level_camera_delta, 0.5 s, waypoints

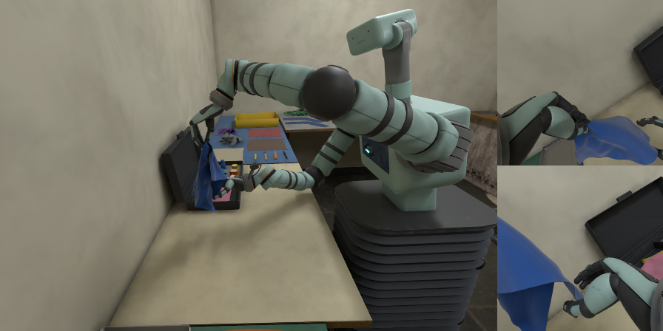R -139 397 740, -66 21 -72, -74 0 67, 32, tips 13 17 105, 18 60 106, 3 61 105. L -130 211 685, 0 100 0, 97 0 25, 0, tips 11 -37 104, 18 -42 106, 3 -42 107. Base. Camera 548, -2 38 93, 100 4 0

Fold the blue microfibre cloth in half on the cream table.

R500500500500500500480t500509500i500485499m500490500 L500500500500500500500t508463474i496528482m503518488 B500500500
